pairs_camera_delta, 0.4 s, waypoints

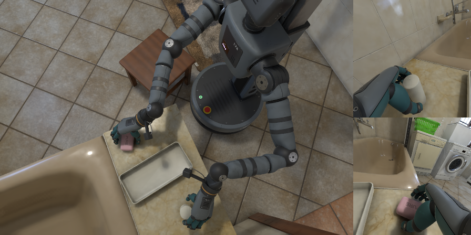R -209 102 1018, -13 64 76, -99 -6 -12, 72, tips 15 3 124, 21 90 126, 4 90 125, -12 91 122, -27 93 108. L 40 345 894, -37 41 83, 11 -87 48, 67, tips 15 -6 125, 21 -88 125, 4 -88 125, -12 -89 122, -28 -91 109. Camera 1576, 0 -29 -96

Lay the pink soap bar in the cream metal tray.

R: position x=+0 y=+0 z=+0 grip=-10 thumb thumb_x=+0 thumb_y=+5 thumb_z=+0 index index_x=+0 index_y=-5 index_z=+0 middle middle_x=+0 middle_y=-6 middle_z=+0 ring ring_x=+0 ring_y=-6 ring_z=+0 little little_x=+0 little_y=-9 little_z=+2 | L: grip=-9 thumb thumb_x=+0 thumb_y=-4 thumb_z=+0 index index_x=+0 index_y=+6 index_z=+0 middle middle_x=+0 middle_y=+6 middle_z=+0 ring ring_x=+0 ring_y=+6 ring_z=+0 little little_x=+0 little_y=+7 little_z=+0
